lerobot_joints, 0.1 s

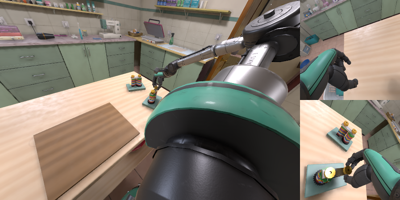R joints 36 128 -67 105 107 -18 18, 319 -650 922, -1 0 -100, 85 -53 0, 23, tips 15 28 124, 25 66 126, 6 65 125, -10 43 56, -22 42 51. L joints 83 76 -67 106 81 -60 35, 550 303 1000, 0 -26 -97, -100 0 0, 31, tips 15 -15 124, 15 -79 125, 6 -44 74, -10 -40 66, -21 -39 60. Torso joints 233. Base. Head -61 36. Camera 103 -76 1295, 31 -71 -63, -87 -49 12
{"right_j1.pos": 36.1, "right_j2.pos": 128.2, "right_j3.pos": -67.2, "right_j4.pos": 105.1, "right_j5.pos": 106.5, "right_j6.pos": -18.3, "right_j7.pos": 18.1, "right_grip.pos": 24, "right_thumb_x.pos": 14.6, "right_thumb_y.pos": 27.9, "right_thumb_z.pos": 124.1, "right_index_x.pos": 24.6, "right_index_y.pos": 66.4, "right_index_z.pos": 125.5, "right_middle_x.pos": 6.0, "right_middle_y.pos": 64.8, "right_middle_z.pos": 125.2, "right_ring_x.pos": -9.9, "right_ring_y.pos": 42.9, "right_ring_z.pos": 55.9, "right_little_x.pos": -21.8, "right_little_y.pos": 41.9, "right_little_z.pos": 51.1, "left_j1.pos": 82.9, "left_j2.pos": 76.0, "left_j3.pos": -67.4, "left_j4.pos": 105.6, "left_j5.pos": 81.2, "left_j6.pos": -59.8, "left_j7.pos": 35.4, "left_grip.pos": 32, "left_thumb_x.pos": 14.7, "left_thumb_y.pos": -15.2, "left_thumb_z.pos": 124.1, "left_index_x.pos": 15.3, "left_index_y.pos": -78.5, "left_index_z.pos": 125.0, "left_middle_x.pos": 6.3, "left_middle_y.pos": -43.5, "left_middle_z.pos": 74.3, "left_ring_x.pos": -9.6, "left_ring_y.pos": -40.4, "left_ring_z.pos": 65.5, "left_little_x.pos": -21.2, "left_little_y.pos": -39.3, "left_little_z.pos": 59.5, "t1.pos": 233.2, "forward.pos": 0.0, "left.pos": 0.0, "turn_left.pos": 0.0, "pan.pos": -60.9, "tilt.pos": 35.7}

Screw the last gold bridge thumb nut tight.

{"right_j1.pos": 54.9, "right_j2.pos": 123.1, "right_j3.pos": -75.4, "right_j4.pos": 100.0, "right_j5.pos": 117.0, "right_j6.pos": -28.7, "right_j7.pos": -11.5, "right_grip.pos": 29, "right_thumb_x.pos": 14.6, "right_thumb_y.pos": 24.9, "right_thumb_z.pos": 124.1, "right_index_x.pos": 24.6, "right_index_y.pos": 69.4, "right_index_z.pos": 125.6, "right_middle_x.pos": 6.0, "right_middle_y.pos": 67.1, "right_middle_z.pos": 125.0, "right_ring_x.pos": -10.0, "right_ring_y.pos": 43.2, "right_ring_z.pos": 55.7, "right_little_x.pos": -21.3, "right_little_y.pos": 41.7, "right_little_z.pos": 51.5, "left_j1.pos": 82.9, "left_j2.pos": 75.9, "left_j3.pos": -67.4, "left_j4.pos": 105.5, "left_j5.pos": 81.2, "left_j6.pos": -59.8, "left_j7.pos": 35.3, "left_grip.pos": 33, "left_thumb_x.pos": 14.7, "left_thumb_y.pos": -15.2, "left_thumb_z.pos": 124.0, "left_index_x.pos": 15.3, "left_index_y.pos": -78.6, "left_index_z.pos": 125.0, "left_middle_x.pos": 6.3, "left_middle_y.pos": -43.5, "left_middle_z.pos": 74.4, "left_ring_x.pos": -9.6, "left_ring_y.pos": -40.5, "left_ring_z.pos": 65.6, "left_little_x.pos": -21.2, "left_little_y.pos": -39.5, "left_little_z.pos": 59.3, "t1.pos": 233.2, "forward.pos": 0.0, "left.pos": -0.1, "turn_left.pos": 0.0, "pan.pos": -60.8, "tilt.pos": 35.7}
